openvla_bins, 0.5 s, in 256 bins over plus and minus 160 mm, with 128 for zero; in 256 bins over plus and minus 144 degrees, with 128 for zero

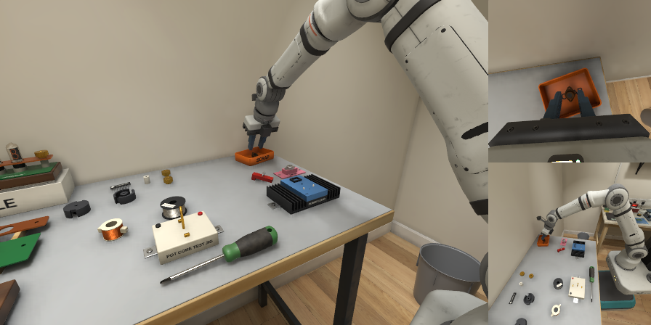R 42 -61 825, -16 68 71, 92 -17 37, 30. Base. Camera 1107, -3 -94 -35

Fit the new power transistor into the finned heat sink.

139 116 105 126 117 119 70 128 128 128
